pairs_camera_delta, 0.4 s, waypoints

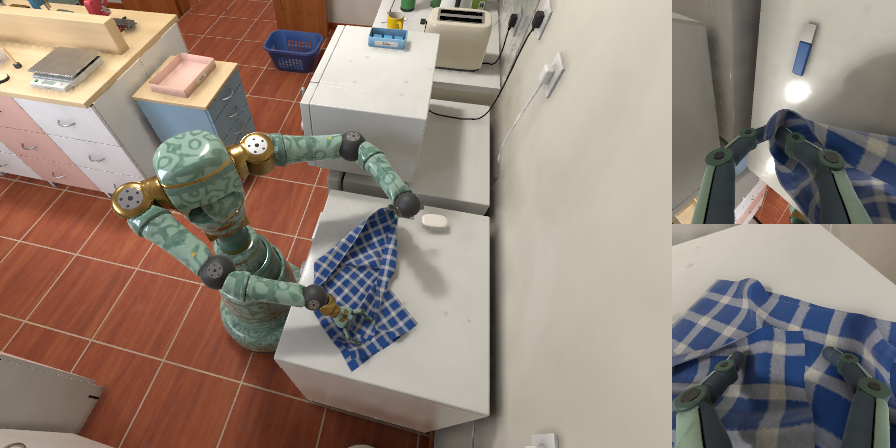R 77 289 915, 77 58 27, -46 79 -39, 55, tips 0 -34 96, 0 33 97. L 187 -45 1066, -2 3 100, -4 100 -3, 0, tips 0 -2 94, 0 -11 96. Camera 1784, -3 -56 -83

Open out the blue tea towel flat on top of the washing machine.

R: position x=-13 y=+27 z=-17 rotation rx=+0.1 ry=+0.0 rz=+0.0 grip=+1 thumb thumb_x=+0 thumb_y=+0 thumb_z=+0 index index_x=+0 index_y=+2 index_z=+0 | L: thumb thumb_x=+0 thumb_y=-14 thumb_z=-11 index index_x=+0 index_y=+26 index_z=-16
